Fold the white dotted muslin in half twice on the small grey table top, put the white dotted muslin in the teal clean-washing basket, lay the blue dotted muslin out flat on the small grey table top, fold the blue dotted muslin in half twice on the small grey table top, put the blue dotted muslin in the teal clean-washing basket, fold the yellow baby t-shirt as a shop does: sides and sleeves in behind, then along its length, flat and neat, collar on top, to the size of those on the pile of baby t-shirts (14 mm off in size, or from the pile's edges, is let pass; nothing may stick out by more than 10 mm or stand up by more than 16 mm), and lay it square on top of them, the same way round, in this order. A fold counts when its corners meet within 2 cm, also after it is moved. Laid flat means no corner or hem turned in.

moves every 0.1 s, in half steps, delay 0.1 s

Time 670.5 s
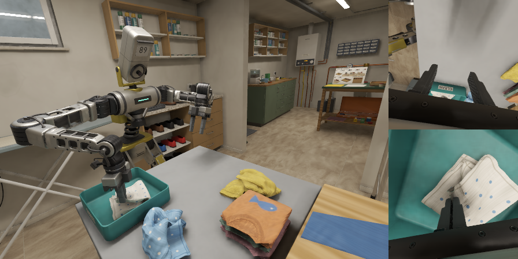C518 R430608384500600501501499600002e360538394 L498575464476594475572500431060e517548545

R499498488506480500500
R501498488506478500500
R501498488508478502500
R501498488508480502500
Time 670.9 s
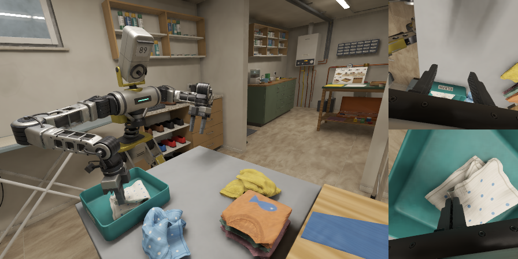C518 R430607381499600506486494599002e361538393 L498575464476594475572500431060e517548545

R501500488508480502500
R501502488506480502500
R503502488508480504500
R504504490508480504500
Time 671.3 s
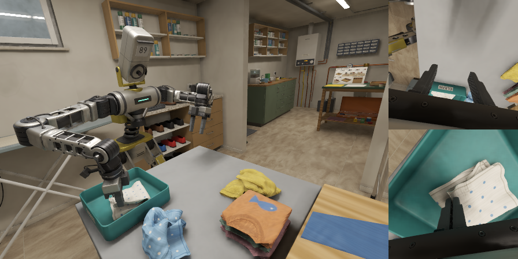C518 R430607379496599512471488595002e364539392 L498575464476594475572500431060e517548545

R504506490508480504500
R502506490508480504500
R502506490510482504500
R504506490508482504500
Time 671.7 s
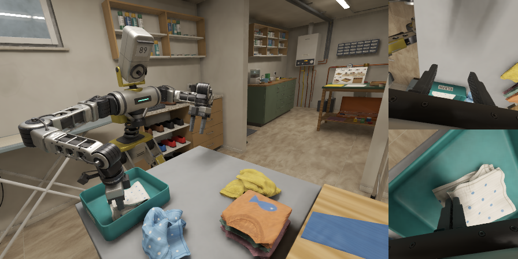C518 R431609376491598519457479588002e369540391 L498575464476594475572500431060e517548545

R504506492506486504500
R502504494506490502500
R500502498504494502500
hold
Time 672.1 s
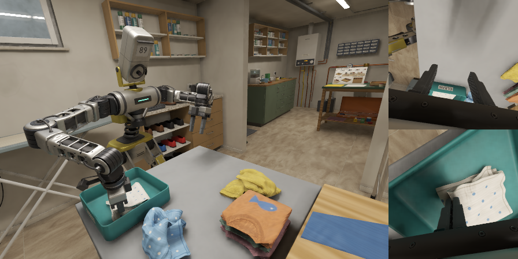C518 R431609375488597521452476584002e373541391 L498575464476594475572500431060e517548545

hold
R500500498
hold
hold
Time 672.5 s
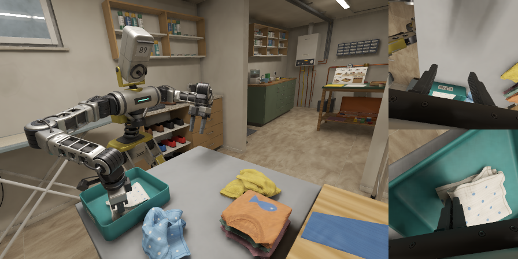C518 R431609375488597521452476584002e373541391 L498575464476594475572500431060e517548545

hold
R500502502498498498500
R500504502496498496500
R500506500494498496500
R500506500494498498500
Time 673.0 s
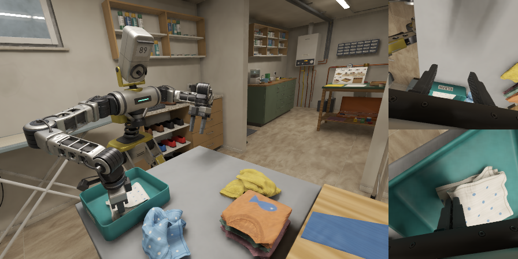C518 R431610375490598518450479584002e371541391 L498575464476594475572500431060e517548545

R500506502496498498500
R500504502496500496510
R500502500494500496505
R502500498494500496505
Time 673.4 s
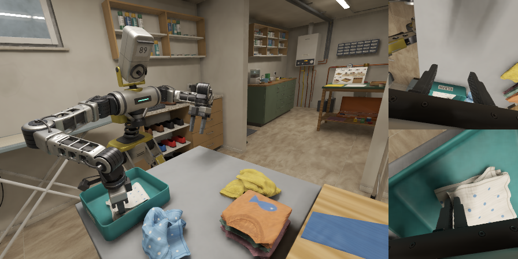C518 R431611376491599514450483585004e370541391 L498575464476594475572500431060e517548545

R502500496492500494500
R502500496492500494505
R504500496490500494500
R504502494490500494504
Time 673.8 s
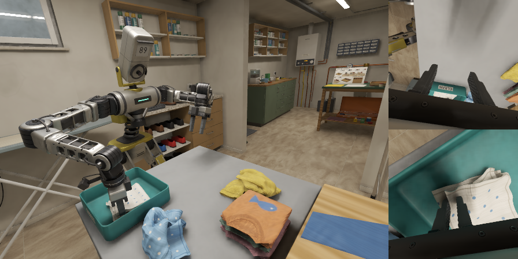C518 R432611375495600508449491586014e367540392 L498575464476594475572500431060e517548545

R502502494492500494500
R502500496494500496500
R504502496494500496500
R504502494496500496500
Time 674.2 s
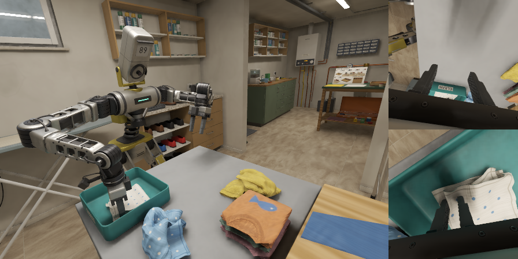C518 R433612373499600502449498586018e366540392 L498575464476594475572500431060e517548545

R504504492496500498500
R506502490496500498500
R508502490
R508500490
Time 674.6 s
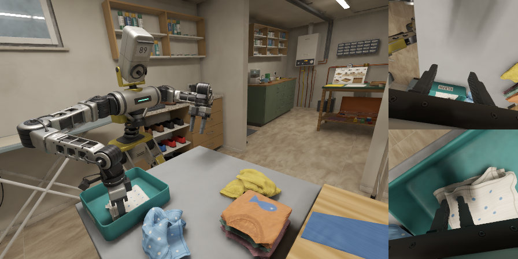C518 R434612372500600500449500586018e366540392 L498575464476594475572500431060e517548545

R508500490
R508496490500500500516
R504476494500502500500
R500454502500508500515
